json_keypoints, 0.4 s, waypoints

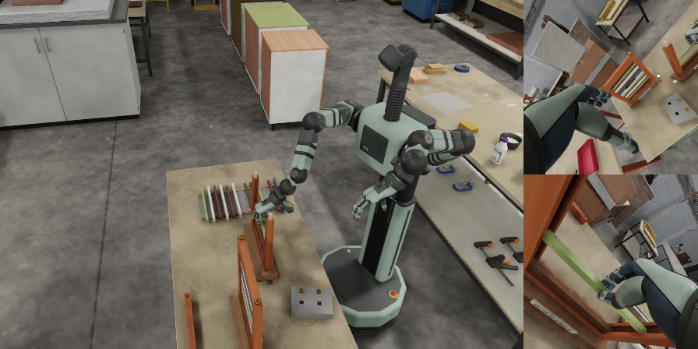R 629 -90 183, 7 -3 -100, 94 -35 7, 7, tips 13 29 104, 20 49 106, 6 49 105, -8 36 47. L 540 382 576, 0 0 -100, -94 33 1, 81, tips 13 10 103, 18 -89 104, 3 -89 105, -11 -90 102. Base. Camera 1321 995 1422, -43 -67 -61, -85 53 2
{"right": {"points": [620.9, -85.8, 303.1, 616.0, -84.9, 182.5, 641.5, -94.4, 184.4], "thumb": [12.5, 28.9, 104.4], "index": [19.6, 48.5, 106.0], "middle": [5.5, 48.9, 105.4], "ring": [-8.5, 35.8, 46.7]}, "left": {"points": [540.4, 381.5, 695.8, 492.3, 398.3, 576.1, 587.4, 365.4, 575.6], "thumb": [12.6, 10.3, 103.3], "index": [17.8, -89.0, 104.3], "middle": [3.4, -89.5, 105.3], "ring": [-10.6, -90.1, 102.1]}, "base": [0.0, 0.0, 0.000]}

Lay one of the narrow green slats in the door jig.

{"right": {"points": [622.2, -85.7, 235.1, 619.8, -86.1, 114.7, 638.5, -93.0, 116.0], "thumb": [15.0, 42.4, 100.3], "index": [18.5, 40.9, 102.9], "middle": [5.0, 43.0, 102.8], "ring": [-8.4, 34.9, 47.5]}, "left": {"points": [540.1, 382.1, 695.9, 492.0, 398.8, 576.2, 587.0, 365.9, 575.7]}, "base": [-0.2, -0.3, 0.000]}
